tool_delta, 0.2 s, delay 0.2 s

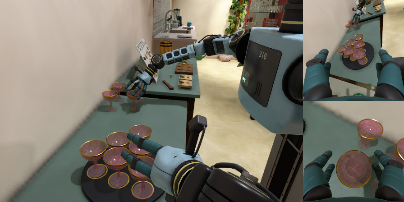R -99 431 1041, -63 71 -31, -44 0 90, 97, tips 19 -57 131, 19 56 131, -19 57 131, -19 -56 131. L 21 270 323, -26 40 88, 92 38 10, 112, tips 19 66 131, 19 -66 131, -19 -66 131, -19 66 131. Base. Camera 544, 1 42 91, 100 -2 0

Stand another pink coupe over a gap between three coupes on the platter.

R499500501500500500486t500506500i500490500m500489500r500505500 L500500500500500500500 B500500500
